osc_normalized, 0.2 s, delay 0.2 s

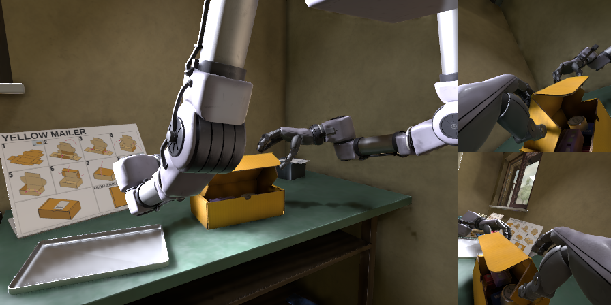R 414 -104 939, 22 64 -74, 71 42 57, 71, tips 16 3 125, 24 89 126, 5 90 125, -15 89 121, -37 89 109. L 452 110 917, 21 -75 -63, -38 53 -76, 44, tips 15 -17 124, 23 -77 125, 5 -75 125, -13 -70 122, -33 -70 110. Base. Camera -285 472 1109, 84 -51 -17, -52 -85 -3

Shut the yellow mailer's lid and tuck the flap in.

[-0.033, 0.018, 0.035, -0.019, 0.211, -0.013, -0.49, 0.000, 0.000, 0.000, 0.000, 0.000, 0.000, 0.000, 0.000, 0.000, 0.000, 0.000, 0.000, 0.000, 0.000, 0.000, 0.000, 0.000, 0.000, 0.000, 0.000, 0.000, 0.13, 0.000, 0.000, 0.000, 0.000, 0.000, 0.000, 0.000, 0.000, 0.000, 0.000, 0.000, 0.000, 0.000, 0.000, 0.000, 0.000, 0.000, 0.000]
